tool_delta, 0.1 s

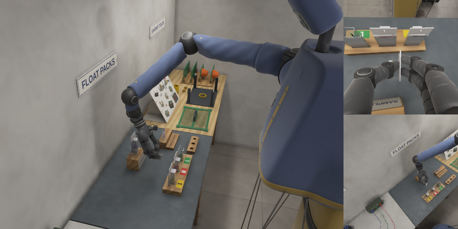R -56 961 1232, 46 85 -25, -38 -7 -92, 0, tips 0 -12 176, 15 8 178, -15 8 178. Base. Camera 1103, 1 50 87, 100 -3 0

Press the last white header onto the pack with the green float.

R511474500484499524501t500507497i500495498m500496498 B500500500
